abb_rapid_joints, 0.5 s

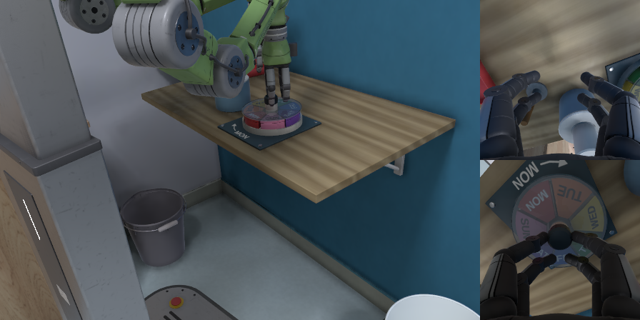R joints -18 -16 58 72 118 150 90, 452 -81 78, 0 0 -100, 69 72 0, 29, tips 18 -23 146, 18 23 146, -18 14 144, -18 -13 144. L joints -10 17 59 25 136 125 -158, 600 104 100, 0 0 -100, -57 -82 0, 57, tips 19 37 146, 18 -37 147, -18 -37 147, -18 36 147. Torso joints 737. Base. Camera -315 -739 463, 59 64 -49, 69 -71 -9
T_ROB_R: MoveAbsJ [-17.5,-15.9,58.0,71.6,118.2,150.0,89.7], vmax, fine, tool0;
T_ROB_R: g_MoveTo 29.4;
T_ROB_R: Set_thumb [18.3,-22.6,146.3];
T_ROB_R: Set_index [18.4,22.8,146.4];
T_ROB_R: Set_middle [-18.4,14.4,143.8];
T_ROB_R: Set_ring [-18.4,-13.4,143.5];
T_ROB_L: MoveAbsJ [-10.2,16.6,58.8,24.7,136.5,124.7,-157.8], vmax, fine, tool0;
T_ROB_L: g_MoveTo 57.2;
T_ROB_L: Set_thumb [18.5,36.6,146.1];
T_ROB_L: Set_index [18.4,-36.5,146.7];
T_ROB_L: Set_middle [-18.4,-36.7,146.8];
T_ROB_L: Set_ring [-18.4,36.2,146.8];
Set_torso [737.0];
Set_base [0.0,0.0,0.0];

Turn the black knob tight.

T_ROB_R: MoveAbsJ [-17.2,-15.3,54.6,75.8,115.2,153.5,105.6], vmax, fine, tool0;
T_ROB_R: g_MoveTo 14.4;
T_ROB_R: Set_thumb [19.0,-13.7,143.3];
T_ROB_R: Set_index [17.4,9.4,142.2];
T_ROB_R: Set_middle [-18.4,11.3,142.7];
T_ROB_R: Set_ring [-18.4,-10.6,142.3];
T_ROB_L: MoveAbsJ [-10.2,16.7,58.8,24.6,136.5,124.6,-157.8], vmax, fine, tool0;
T_ROB_L: g_MoveTo 57.0;
T_ROB_L: Set_thumb [18.5,36.0,146.1];
T_ROB_L: Set_index [18.4,-36.6,146.6];
T_ROB_L: Set_middle [-18.4,-36.6,146.9];
T_ROB_L: Set_ring [-18.4,36.1,146.9];
Set_base [0.1,0.0,0.0];
